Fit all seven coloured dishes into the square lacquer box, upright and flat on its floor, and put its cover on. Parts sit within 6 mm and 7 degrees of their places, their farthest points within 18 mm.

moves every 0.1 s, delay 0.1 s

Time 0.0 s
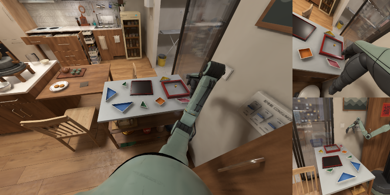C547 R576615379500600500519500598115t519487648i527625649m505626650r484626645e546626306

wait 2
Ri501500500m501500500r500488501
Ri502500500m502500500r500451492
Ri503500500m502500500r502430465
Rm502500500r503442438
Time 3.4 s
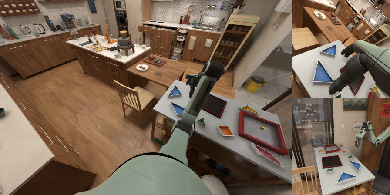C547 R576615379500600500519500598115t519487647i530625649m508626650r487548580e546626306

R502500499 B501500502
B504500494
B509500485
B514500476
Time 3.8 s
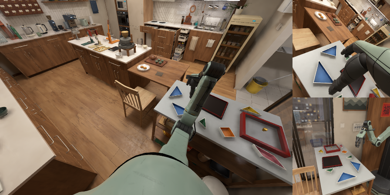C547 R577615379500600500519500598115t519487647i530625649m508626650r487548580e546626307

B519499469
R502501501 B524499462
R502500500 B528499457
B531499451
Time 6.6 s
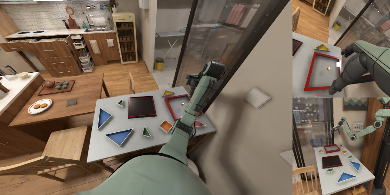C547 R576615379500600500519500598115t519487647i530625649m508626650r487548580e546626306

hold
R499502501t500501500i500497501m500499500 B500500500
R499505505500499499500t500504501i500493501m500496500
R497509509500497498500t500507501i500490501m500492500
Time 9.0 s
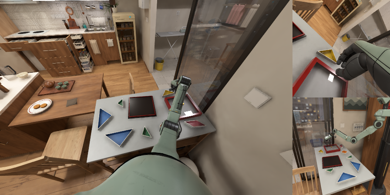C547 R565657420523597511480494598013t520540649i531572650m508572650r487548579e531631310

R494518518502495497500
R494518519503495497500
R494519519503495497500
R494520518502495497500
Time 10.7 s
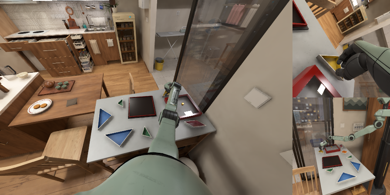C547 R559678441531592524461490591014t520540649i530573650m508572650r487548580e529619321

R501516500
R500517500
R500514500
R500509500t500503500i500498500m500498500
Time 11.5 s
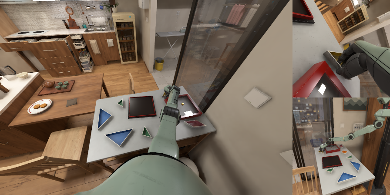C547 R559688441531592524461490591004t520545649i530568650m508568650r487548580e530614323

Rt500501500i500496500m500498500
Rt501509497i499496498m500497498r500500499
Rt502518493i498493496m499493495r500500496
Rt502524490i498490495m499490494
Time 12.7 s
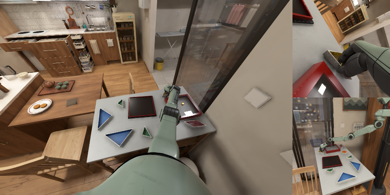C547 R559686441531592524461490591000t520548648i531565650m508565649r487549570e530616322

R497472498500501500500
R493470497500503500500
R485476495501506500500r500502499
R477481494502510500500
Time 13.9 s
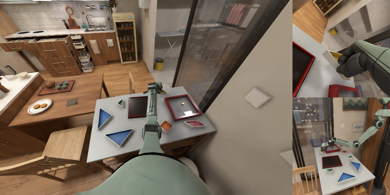C547 R526670429540591512513481597000t520548648i530565649m508565649r486552567e500640308

R457501488503519499500
R457502488502520498500
R460505489502518498500
R467511491502514498500
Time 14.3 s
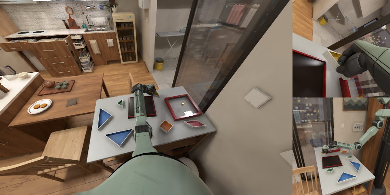C547 R507670423544590504540476588000t520548648i530565649m508565649r486552567e487638309

R476514493501511499500
R484510496500507499500
R492506498500503500500
R497502499500501500500
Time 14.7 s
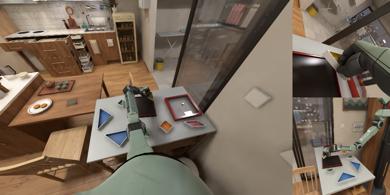C547 R498675420545589499552474581000t520548648i530565649m508565649r486552567e481635310

hold
hold
hold
R500502499498502500500
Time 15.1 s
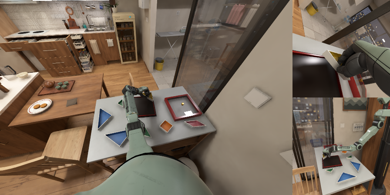C547 R498675420545589499552474581000t520548648i530565649m508565649r486552567e481635311

R499504498497504500500
R499507499
R499511500
R500514499
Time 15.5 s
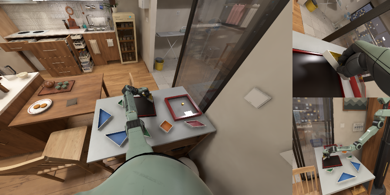C547 R498679420545589495555476580000t520548648i530565649m508565649r486552567e480632313

R500514500
R501511501
R501508502t500516494i499492497m500492496
R501505501t500505498i500497499m500497499
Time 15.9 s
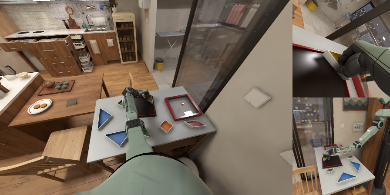C547 R498684420545589495555476580000t520548648i530565650m508565649r486552567e480632313

R501503500t500499500i500501500m499500500
R501501500m499501500
Ri499501500m500501500
Rt500500499i500501500m500501500
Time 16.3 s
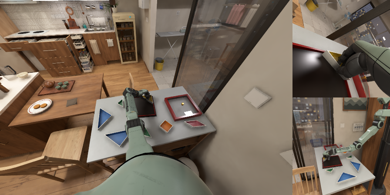C547 R498685420545589495555476580002t520546649i530567650m508567650r486552567e481631314

Rt500497500i500503500m500503500
Rt500493500i500506500m500506500r500498503
Ri500505500r500497507
Ri501502500r500497508
Rt500499500i501500500r500499507
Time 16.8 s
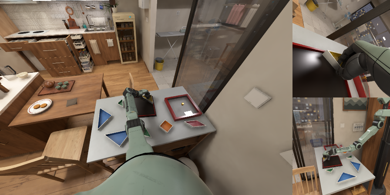C547 R498685420545589495555476580014t520540648i530573650m508573650r487549572e481632313

R500495500r500500505e500495500
R500487500e500486500
R500479500r500500502e500480500
R500475500e500479500
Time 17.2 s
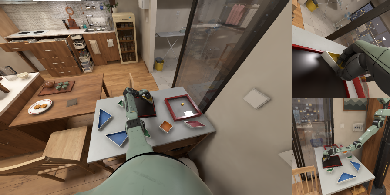C547 R498685420545589495555476580014t520539648i531572650m508573650r487549579e481630313

R500475500e500480500
R500479500e500480500
R500486500e500479500
Re500487500
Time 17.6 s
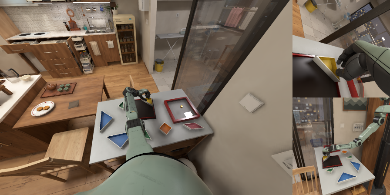C547 R498683421545589495555476580014t520539648i531572650m508573650r487549579e481632313

hold
hold
R500499500
hold
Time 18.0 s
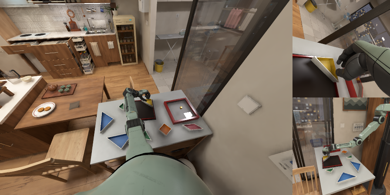C547 R498685420545589495555476580014t520539648i531572650m508573650r487549579e480632313

R500500498
R501500494500501501500
R501500487500502502500
R501501476500503504500
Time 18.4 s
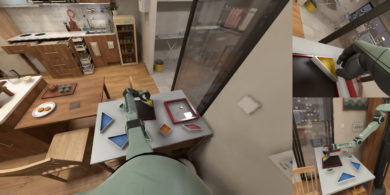C547 R498685418544589495556477579014t520539648i531572650m508573650r487549579e481634311

R502503465501505505500
R503503458501506506500
R502503455500506507500
R502504452500507508500
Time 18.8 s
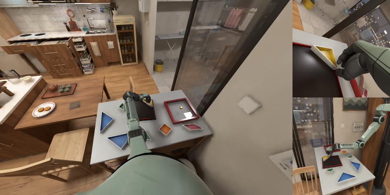C547 R499686403536593493563481575014t520539648i531572650m508573650r487549579e485647296

R503505450500507508500
R503504450501507508500
R503504449501507508500
R502505449501507508500
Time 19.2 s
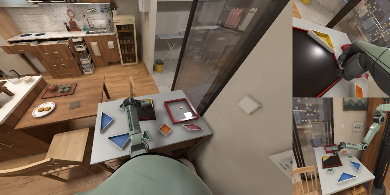C547 R499688381523597493572488568014t520539648i531572650m508573650r487549579e489658279

R502505449501507508500
R502505449501507508500
R503505449501507508500
R503505448502508507500
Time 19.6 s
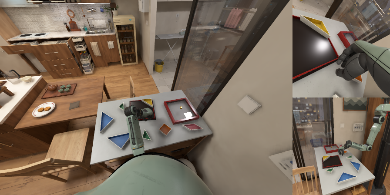C547 R500690359511599494580495560014t520539648i531572650m508573650r487549579e494664260

R502504449502508507500
R502504456501506506500
R502504466501504505500
R501503477501503504500
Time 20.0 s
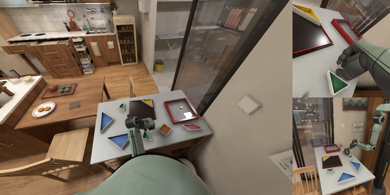C547 R500692339500600497585501552014t520539648i531572650m508573650r487549579e499666242

R501502486500502502500
R500501494500501501500
hold
hold
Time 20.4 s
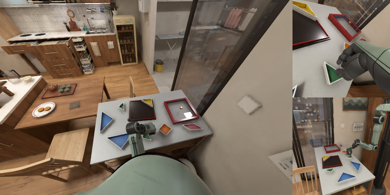C547 R501693333497600499587503550014t520539648i531572650m508573650r487549579e500666238

hold
R501505500499501500500
R502511500
R501515500500500499500
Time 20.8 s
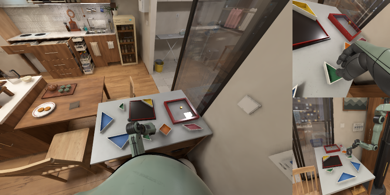C547 R501694333497600498587504549014t520539648i531572650m508573650r487549579e500666238

R500517499
R500514499
R500510500t500501500i500499500m501498500
R501506500t500504500i500496500m501495500
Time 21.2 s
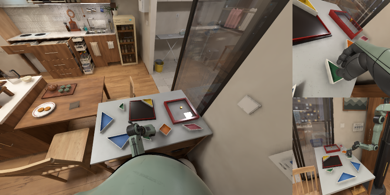C547 R501701333498600498587503549014t520539648i531572650m508573650r487549579e501666236

R501504500i500496500m500495500
Rt500504500i500495500m500494500
Rt500504500i500495500m500494500
Rt500499500i500495500m500494500
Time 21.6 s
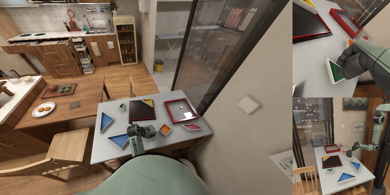C547 R501702333498600498587503549004t520544649i531567650m508566650r487549579e501666236

Rt499500500m500499499
Rt500508498i499498499m499497498r500500499
Rt501517495i498496498m499495497r500500496
Rt502521492i498493496m499492495
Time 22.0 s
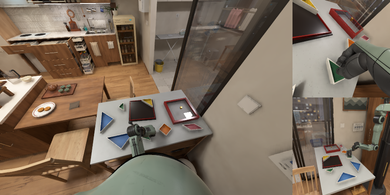C547 R501702333498600498587503549000t519545649i531564650m508564650r487549579e501666235

Rr500500496
R500499500t502518493i498490496m499490495r500500497
R500495500r500500497
R499489500r500501497
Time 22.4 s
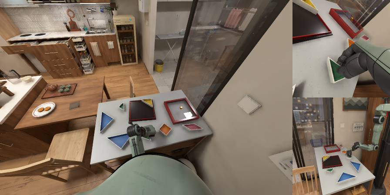C547 R501702333498600498587503549000t520547648i530565649m508564649r487549574e501666236

R499481500
R500475501m500491496r500501497
R499477505500498500500
R498482511500496500500r500501497
